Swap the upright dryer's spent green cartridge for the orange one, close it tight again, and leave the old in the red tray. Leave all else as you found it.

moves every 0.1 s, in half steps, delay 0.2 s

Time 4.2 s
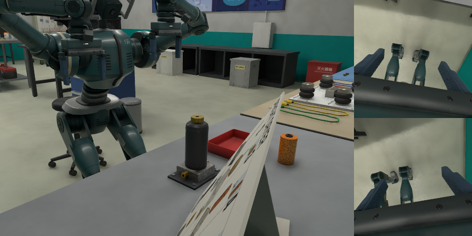C518 R431544477500600500428500431110e356486490 L492532526500600500428500430110e525499590

hold
R500496500 L500496500
R500482500e500482500 L500482500e500482500
R500466500e500464500 L500466500e500464500
R500452500e500454500 L500452500e500454500
R500446500e501454502 L500446500e498452499
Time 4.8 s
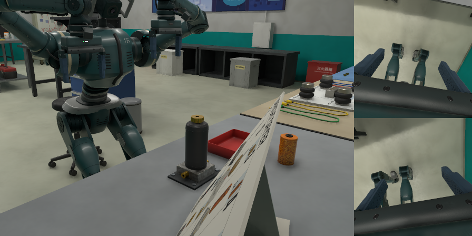C518 R431539477500600500428500431110e356482490 L492526526500600500428500430110e525496590

R500450500e501456502 L500448500e498454499
R500456500e501458502 L500456500e500456500
R500460500e500460500 L500462500e500460500
R500462500e500462500 L500464500e500462500
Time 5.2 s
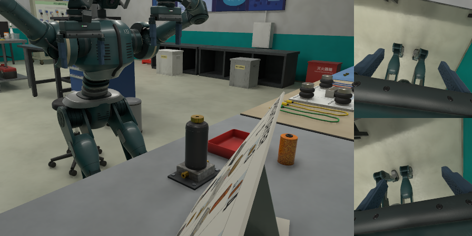C518 R431528477500600500428500431110e356472490 L492516526500600500428500430110e524486590

R500466500e499462498 L500466500e502464499
R500478500e499466496 L500476500e504470501
hold
hold
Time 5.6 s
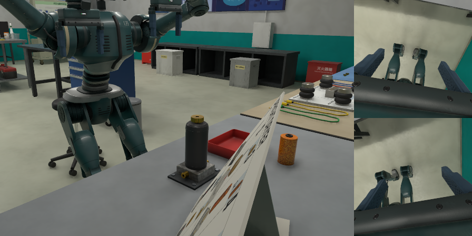C518 R431522477500600500428500431110e356464490 L492510526500600500428500430110e525478590

L500502500
hold
hold
B502499499
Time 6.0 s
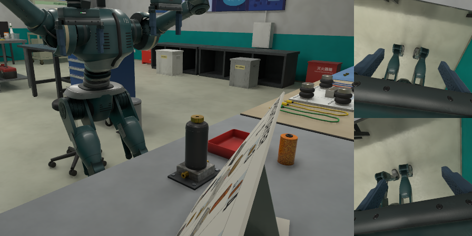C518 R431522477500600500428500431110e356464490 L492510526500600500428500430110e525478590

B509497497
B519493494
B531489491
B540485488
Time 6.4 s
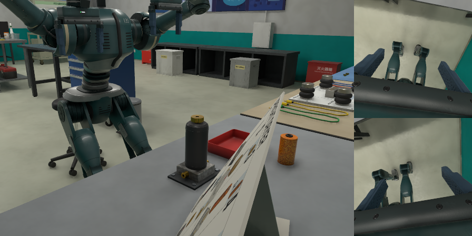C518 R431522474500600499427500432110e357464487 L493510523500600500428500431110e526478585

B549482486
B555480484
B560478482
B561477481
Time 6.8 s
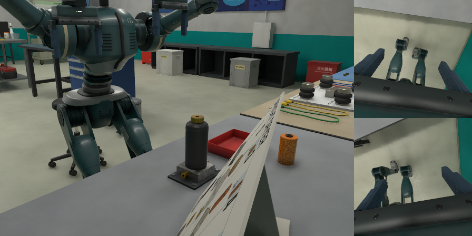C518 R435522453500600499424500435110e361464470 L498510499500600500425500434110e534478561

B562477481
B562477481
B557478483
B552480484
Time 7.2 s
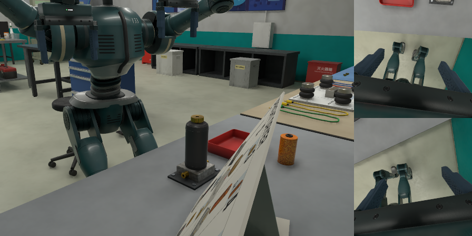C518 R438522423500600500420500440110e365464447 L504510464500600500421500439110e543478528

B545484486
B537487489
B527490492
B516494495
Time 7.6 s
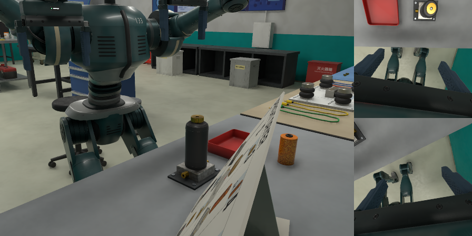C518 R439522405500600500418500442110e367464429 L507510445500600501419501442110e548478503

hold
hold
hold
hold
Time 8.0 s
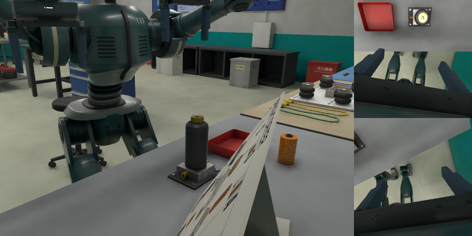C518 R439522401500600500418500443110e367464425 L507510440500600500418500443110e549478498

hold
hold
hold
L502514491500508500460e501498502
L505530482498518501460e500498500
